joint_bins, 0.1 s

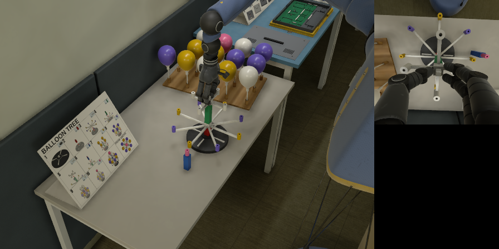R joints 99 42 -116 111 -70 -1 77, 699 -241 988, 0 0 -100, 18 98 0, 21, tips 0 -19 176, 15 25 178, -15 25 178. Torso joints 839. Base. Camera 218 1142 2138, 29 -69 -67, -92 -39 -1

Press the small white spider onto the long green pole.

131 129 130 130 125 131 129 46 128 127 128 128 130 128 128 129 128 128 128 128 128
